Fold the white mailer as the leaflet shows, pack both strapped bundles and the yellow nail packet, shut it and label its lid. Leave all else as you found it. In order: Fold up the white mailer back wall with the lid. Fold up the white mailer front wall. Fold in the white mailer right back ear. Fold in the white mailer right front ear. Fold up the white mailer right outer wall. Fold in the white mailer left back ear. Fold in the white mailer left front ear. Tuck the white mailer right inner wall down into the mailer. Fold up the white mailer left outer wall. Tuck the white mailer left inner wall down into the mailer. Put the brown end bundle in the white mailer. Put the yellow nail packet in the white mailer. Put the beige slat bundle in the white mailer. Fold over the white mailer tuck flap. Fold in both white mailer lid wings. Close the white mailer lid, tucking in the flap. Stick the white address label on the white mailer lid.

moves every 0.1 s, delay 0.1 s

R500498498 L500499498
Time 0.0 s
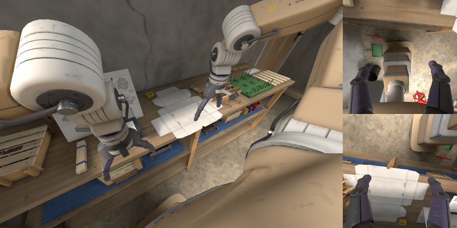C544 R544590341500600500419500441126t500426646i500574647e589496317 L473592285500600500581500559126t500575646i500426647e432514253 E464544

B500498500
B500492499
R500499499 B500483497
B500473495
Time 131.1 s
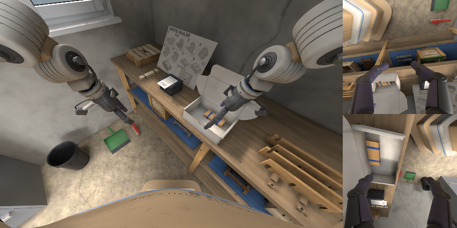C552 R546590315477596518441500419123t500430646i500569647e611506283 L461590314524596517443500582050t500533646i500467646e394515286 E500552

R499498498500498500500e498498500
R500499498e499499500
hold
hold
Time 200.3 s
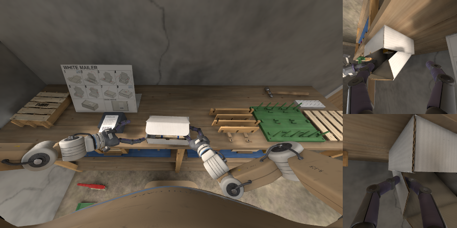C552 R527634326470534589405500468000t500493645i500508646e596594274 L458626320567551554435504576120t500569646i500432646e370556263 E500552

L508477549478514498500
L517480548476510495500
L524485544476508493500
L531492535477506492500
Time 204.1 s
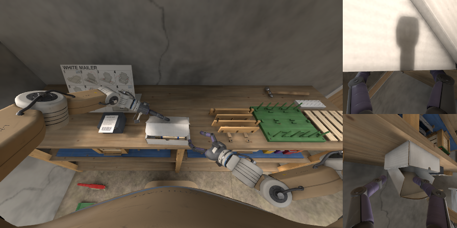C552 R535629310447545572420501440060t500461646i500538647e622583263 L493631341586551491468567567120t500569646i500432647e416563297 E500552

R491469475493484494500 L498500497503501501500
R477469475494485495500 L497500497503501501500
R464474479496487496500e486481535 L497500497503501501500
R455481486497489497500 L498500497503501502500
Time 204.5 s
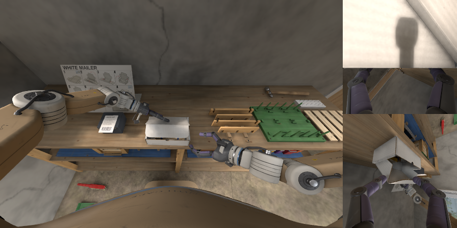C552 R530617300436554554435500424060t500461646i500538647e631567266 L492632341585552491468565569121t500569646i500431646e415563297 E500552

R449490494498493498500 Li500503501
R445496499499495499500 L499500498502501501500i500505501
R444499501500495500500 L499500498502501501500
R446501501500495500500e438483542 L499500497502501501500i500506502
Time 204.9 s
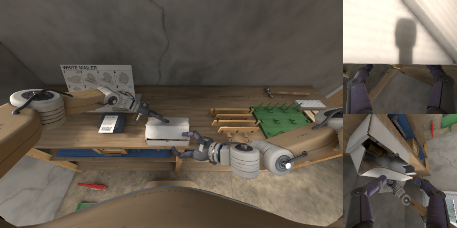C552 R509614298433557547443500418060t500461646i500538647e615566285 L492632340584554491467562571122t500569646i500430646e415562297 E500552

R455504502500496500500 L499500497502501501500
R467508502
R482512503500499500500 Li500505502
R493516504500499500500 L501499498i500505502
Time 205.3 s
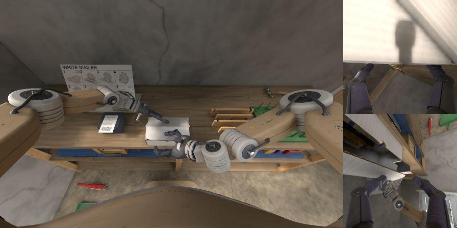C552 R492617299431557544446500416060t500461646i500538647e594562296 L492632340584554491468561572121t500569646i500431646e415562297 E500552

R499519506
R500519508e499506498
R501517511e499503499 L500499498501500500500i500498499
R501515513t500498500 L500499498502500501500i500497499
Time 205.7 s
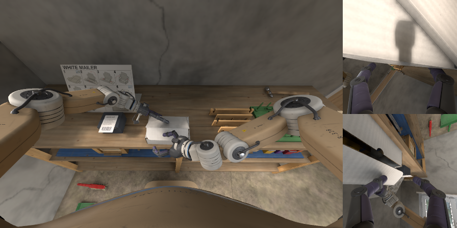C552 R491624303430557544447500415058t500463646i500538647e592566296 L492632340583555492467561573116t500569646i500436648e414562297 E500552

R501511512 L501499497502501501500t500499501i500497499
R501508510t500496501 L500499498502501501500i500498499
R501505506t500494501
Rt500492501 Lt500496501
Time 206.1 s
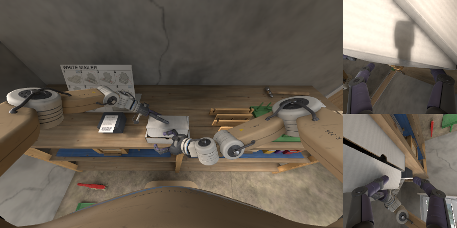C552 R491628307430557544447500415055t500467645i500538647e592567295 L492632340583556493468558575122t500572645i500433647e414561297 E500552

Rt500491501
Rt500490501 Lt500495502
Rt500489501 Lt500495502
R501501500t500489501 L501499496500500500500
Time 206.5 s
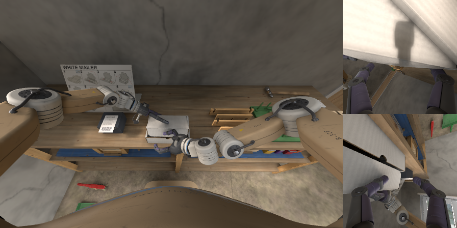C552 R491629307430557544447500415057t500465645i500538647e592567295 L492632340582556493468558575122t500571646i500432647e414561297 E500552

R501503500t500489501 L502499496501501501500t500494502
R501507499t500489501 L502500495503502502500
R501509498 L502501494505502503500t500493502
R501509497500500500500t500491501 L501502493507502504500
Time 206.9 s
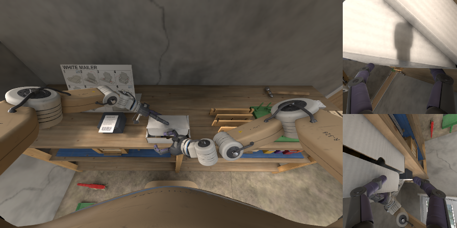C552 R491631306430557544447500415061t500461646i500538647e592570294 L492633340581559494468553578121t500570646i500432646e413560297 E500552

R501509496 L501503493508502504500e497492501
R500507496 L501504493509503504500e499492502
R500505497 L501504493508503504500t500494501e499495500
Rt500495500 L501503494505502503500
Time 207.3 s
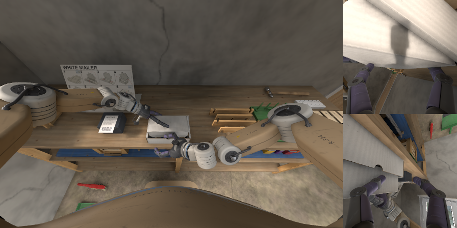C552 R491635305430557543447500415063t500459647i500538647e591572293 L492635339578563498468543584119t500568646i500432646e412557297 E500552

L500501495502501502500
Rt500496500 L500501496
Lt500497501i500501501
R501497500t500496500 Lt500498501
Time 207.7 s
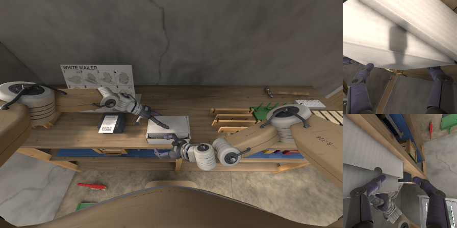C552 R491636304430557543447499415062t500460646i500538647e591573293 L492635338577564498468541585119t500566646i500431646e412557297 E500552

R502496498 L501501496502501501500
R503495494t500497500 Lt500499501
R507494488500500499500e508503496 L501501497503501502500
R511493484499500498500e514506492 L501501497504501502500t500499500
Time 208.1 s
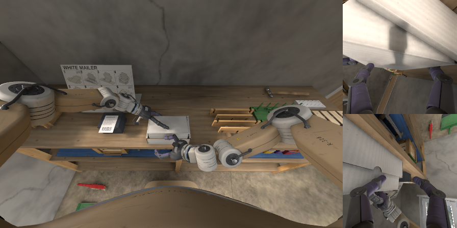C552 R493635302431558543447500415063t500458646i500538647e593574292 L492635338576565499468539586119t500567647i500431647e412557297 E500552

R515491482499500498500t500501500 L501501497506501503500i500502501
R519490485499500498500t500503500 L500501498507501503500
R524490489498500497500t500504500 L500502499508501503500
R527490493498500496500 L500502499508501504500t500502499
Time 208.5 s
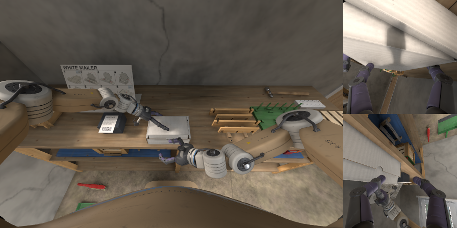C552 R499632297432560542447500415062t500459646i500538647e598575290 L492636338574567503468532589119t500566647i500431647e411556297 E500552

R528489495497500496500 L500502499509501504500i500503500
R528490496497500495500 L501502499509501504500
R527490498497500494500 L500502499509501503500t500501500
R526489499496501494500e514467505 L500502499509501503500i500505501
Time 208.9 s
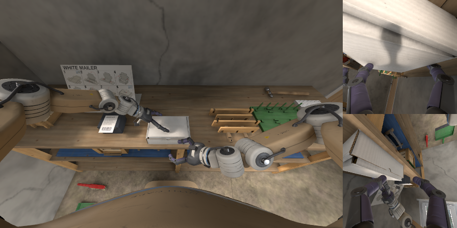C552 R510628296437566540447500415060t500461646i500538647e607567289 L492637338571570509468520593122t500568646i500430646e410555297 E500552

R525489500495501494500e509464506 L500503499509500503500
R524489501495502493500 L500503499509500503500
R524488502495502492500 L500503500509500503500i500505502
R522489502496501492500e497460508 L500502500508500503500
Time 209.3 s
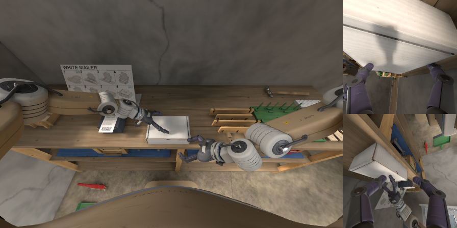C552 R522623296444574536445499417060t500461646i500538647e611548292 L492639338568571518468507595122t500569646i500430646e408555297 E500552

R516492501497501494500e499476503 L500503499506500502500i500507502
R510496501498501497500
R507497503498500497500 L498503499501500501500i500509503
R507495507498500496500 L497499500499500501500i500509503
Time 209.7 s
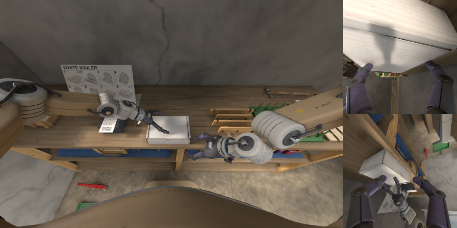C552 R527621297449579534444500417060t500461646i500538647e612542293 L492638339568570520468504595123t500569646i500429645e408555297 E500552

R512492513496500494500 L493491503496499500500i500510503
R518490519494501491500 L489483504492499498500i500509503
R521488522493501490500 L485477499491498500500i500501500
R519488520494501491500 L481475492492497504500i500495499
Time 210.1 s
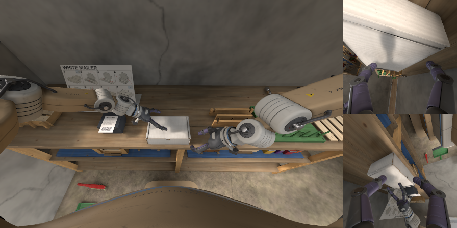C552 R534618304458586529444500417060t500461646i500538647e611529292 L488633339568572514467514593114t500569646i500438648e406550296 E500552

R518488518494500491500 L475473482494495510500
R516490516495500492500 L469472474495493515500e483459494
R514491515496500493500 L465471468497492519500i500498499e485455492
R514492514496501494500 L463472467497491520500e492456492
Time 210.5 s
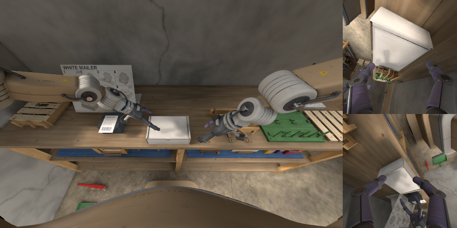C552 R541615311467592522443500418060t500461646i500538647e610521291 L476623330553584515456513589119t500569646i500433647e398535294 E500552

R513492513496501494500 L464474467498491520500
R512493512496500494500 L466474469498492520500
R509494509498500495500 L475480476498494516500
R506496506499500497500 L484487484498496511500
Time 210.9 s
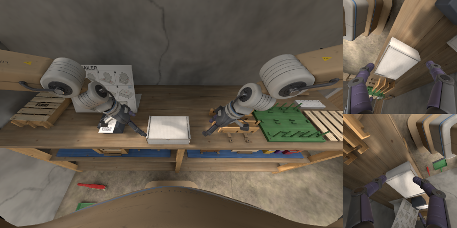C552 R546613316474595518443500418060t500461646i500538647e609518290 L463614320531593518445503583120t500569646i500432647e396523291 E500552

L492493491
hold
hold
L500499499
hold
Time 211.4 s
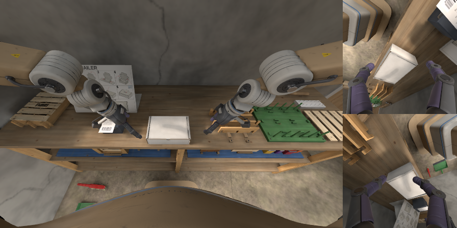C552 R547612317476595517443500418060t500461646i500538647e608517290 L460612317524596517443500582120t500569646i500432647e398518290 E500552

hold
L501499499
hold
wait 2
L500499499 B498499504
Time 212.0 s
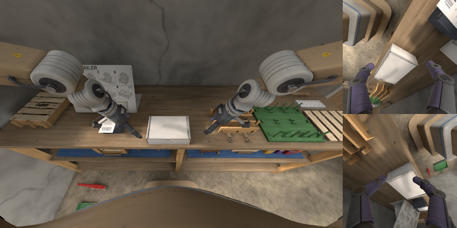C552 R547612317476595517443500418060t500461646i500538647e608517290 L460612317524596517443500582120t500569646i500432647e398518290 E500552

B490495516
B480490533
R501497496500500500500 B471485550
R501497496 B464482561
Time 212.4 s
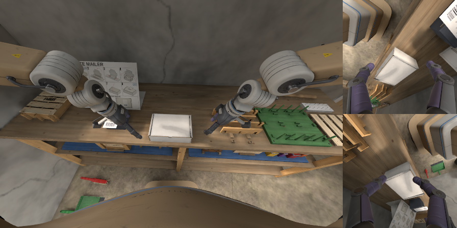C552 R547612316476596517443500418060t500461646i500538647e609517288 L460613316524596516443500582120t500569646i500432647e399518292 E500552

B460479568
B458478571
B461479568
B466483559
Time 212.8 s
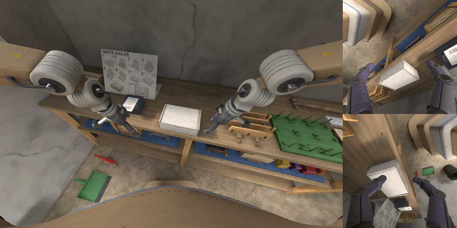C552 R547612317476596517443500418060t500461646i500538647e609517291 L460612317524596517443500582120t500569646i500432647e398519291 E500552

B475487544
B484492526
hold
L500499500
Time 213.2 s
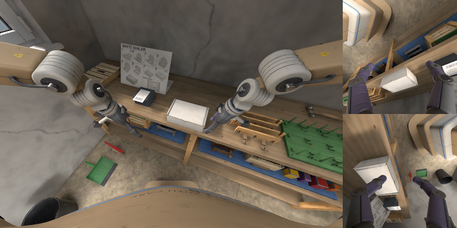C552 R547612318476596517443500418060t500461646i500538647e608517292 L460613318524596517443500582120t500569646i500432647e398519292 E500552

hold
hold
hold
hold
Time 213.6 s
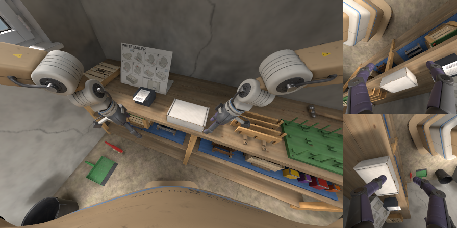C552 R547612317476596517443500418060t500461646i500538647e608517290 L460613317524596517443500582120t500569646i500432647e398519290 E500552

hold
hold
L498501503504502501500t500489500i500510500
L496503509508505502500t500487500i500512500
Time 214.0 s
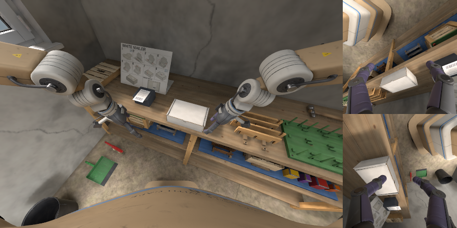C552 R547612317476596517443500418060t500461646i500538647e608517290 L460613317524595518443499582115t500566646i500434647e398519290 E500552

L491507518516509503500t500489500i500512500
L487511525522512504500t500494500i500512500
L485514531527515505500t500496500i500512500
L484515534530516506500t500496500i500512500e475539491
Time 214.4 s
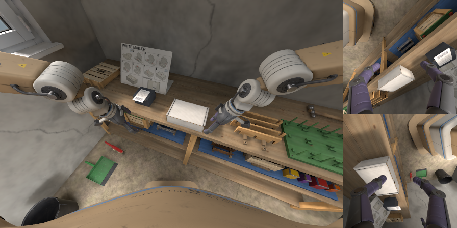C552 R547612317476596517443500418060t500461646i500538647e608517290 L456616326523590536455477586090t500555646i500448647e396522290 E500552

L484515535531516506500t500494500i500512500e469547484
L483515534530515506500t500492500i500512500e465553476
L481516536531516506500t500491500i500512500e471555472
L480516536531516506500t500492500i500512500e480552474
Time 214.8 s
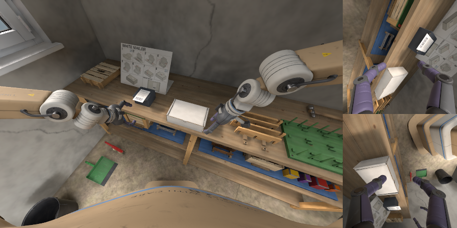C552 R547612317476596517443500418060t500461646i500538647e609517290 L451623341528572563478441577068t500547646i500462647e385539284 E500552

L479516538532516506500t500492500i500512500e492549481
L480514537532515505500t500489500i500511500e503547488
L481514536532515505500t500488500i500505500e513545495
L483513532529515505500t500488500i500505500
